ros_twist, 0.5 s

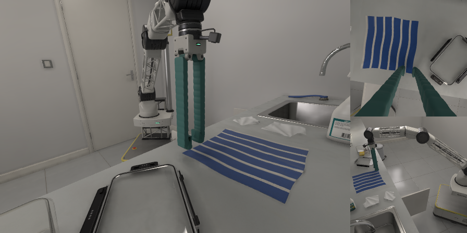R 1083 411 857, -1 0 -100, 74 -68 0, 36. Camera 1571 406 1086, -95 -9 -30, -8 100 -5

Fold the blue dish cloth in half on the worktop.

twist: {linear: {x: 0.002, y: 0.001, z: -0.005}, angular: {x: -0.01, y: 0.01, z: 0.00}}
gripper: {position: 0.036}
